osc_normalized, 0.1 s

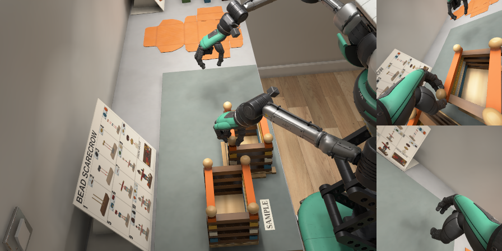R 582 -313 1023, 0 1 -100, 100 0 0, 44, tips 15 17 124, 24 76 125, 7 77 126, -10 40 66, -21 39 60. L 547 91 1010, -1 0 -100, -72 69 1, 22, tips 15 -26 124, 24 -63 125, 6 -63 125, -10 -41 57, -22 -41 51. Base. Camera 624 979 1886, 4 -74 -67, -100 3 -10

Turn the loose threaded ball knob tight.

[0.000, 0.000, 0.000, 0.000, 0.000, 0.000, 0.09, 0.000, 0.000, 0.000, 0.000, 0.000, 0.000, 0.000, 0.000, 0.000, 0.000, 0.000, 0.000, 0.000, 0.000, 0.000, 0.000, 0.005, 0.000, -0.003, 0.002, -0.306, 0.86, 0.000, 0.000, 0.000, 0.000, 0.000, 0.000, 0.000, 0.000, 0.000, 0.000, 0.000, 0.000, 0.000, 0.000, 0.000, 0.000, 0.000, 0.000]
